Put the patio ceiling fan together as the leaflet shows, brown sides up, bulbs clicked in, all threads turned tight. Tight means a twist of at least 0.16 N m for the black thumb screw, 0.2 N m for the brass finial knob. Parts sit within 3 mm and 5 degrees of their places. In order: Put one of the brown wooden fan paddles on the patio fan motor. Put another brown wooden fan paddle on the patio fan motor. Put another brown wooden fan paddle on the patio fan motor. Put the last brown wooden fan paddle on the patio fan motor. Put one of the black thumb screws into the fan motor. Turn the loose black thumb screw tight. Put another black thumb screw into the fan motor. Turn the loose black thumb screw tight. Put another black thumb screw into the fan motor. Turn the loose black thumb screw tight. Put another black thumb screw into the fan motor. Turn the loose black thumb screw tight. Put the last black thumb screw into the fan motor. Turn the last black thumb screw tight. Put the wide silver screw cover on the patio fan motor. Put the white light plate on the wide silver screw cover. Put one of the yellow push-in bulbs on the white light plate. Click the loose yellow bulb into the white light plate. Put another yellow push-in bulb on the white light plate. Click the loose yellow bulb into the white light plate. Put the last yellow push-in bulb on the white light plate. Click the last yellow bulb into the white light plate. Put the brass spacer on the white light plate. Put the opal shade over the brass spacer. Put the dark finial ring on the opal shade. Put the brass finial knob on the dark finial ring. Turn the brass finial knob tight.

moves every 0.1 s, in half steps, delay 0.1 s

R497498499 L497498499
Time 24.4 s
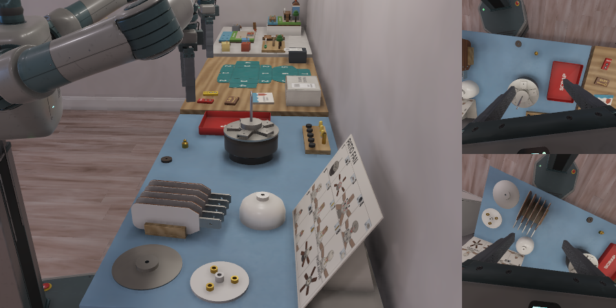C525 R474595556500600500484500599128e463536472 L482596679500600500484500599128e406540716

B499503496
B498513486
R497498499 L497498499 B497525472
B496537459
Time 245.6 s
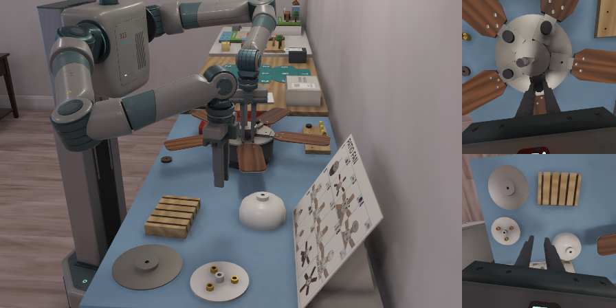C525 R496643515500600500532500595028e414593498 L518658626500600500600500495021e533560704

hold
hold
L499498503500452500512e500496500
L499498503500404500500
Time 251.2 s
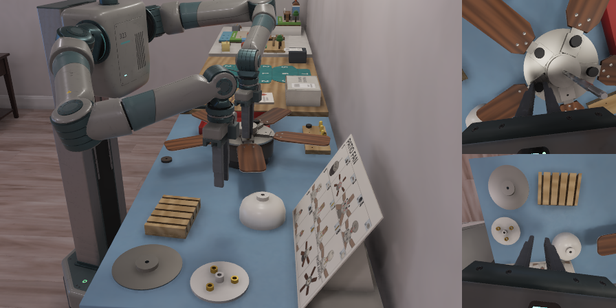C525 R496643515500600500532500595028e414593498 L517658626499600500551500586022e533559704

L502498504499650498500e500502500
L502498504499652498500
L501498502499630498500
L501498502500584500500
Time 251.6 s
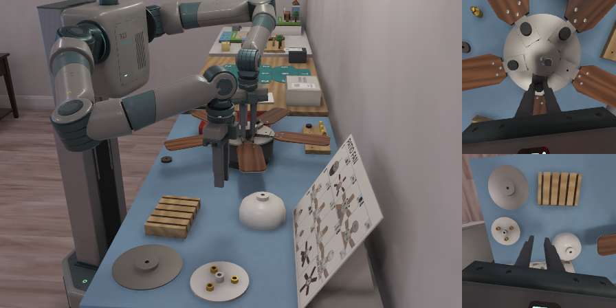C525 R496643515500600500532500595028e414594498 L518658626500600500598500519022e533559704

L501498502500542500500
hold
hold
hold
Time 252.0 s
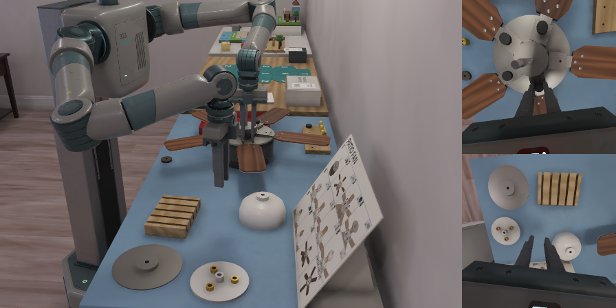C525 R495643515500600500532500595028e414594498 L518658626499600500600501492022e533560704

hold
L499498503499454498511
L499498503499408498500e499496494
L501498502500372500500
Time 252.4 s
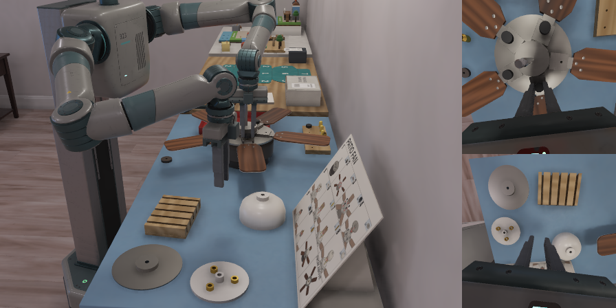C525 R496643515500600500532500595028e414594498 L518658626500600500600500503033e533560704

L498498501500360500500
L498498501500356500500e499494498
L499498503500356500500
L499498503500356500500
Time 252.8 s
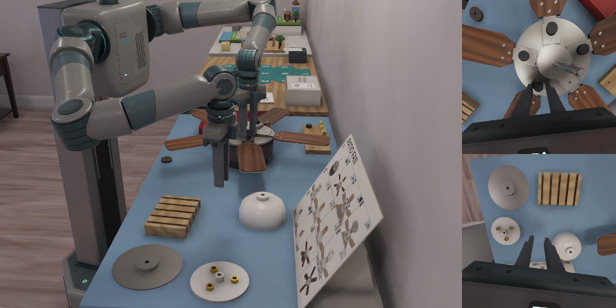C525 R496643515500600500532500595028e414593498 L518658626500600500569500572033e533559704

L497498504500356500500
L497498504500356500500e499498494
L497498504500354500500
L499498503500354500500
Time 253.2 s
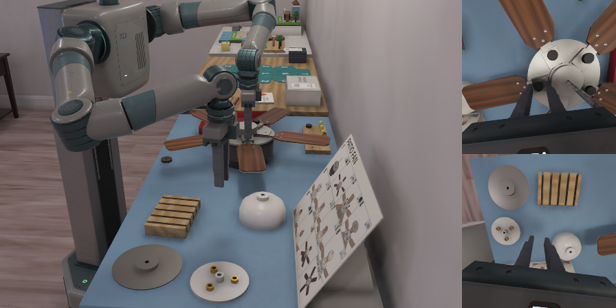C525 R496643515500600500532500595028e414593498 L518657626500600500495500600033e533558703

L499500503500354500500e499494498
L499500503500356500500
L499498503499356498500
L498496501499356498500
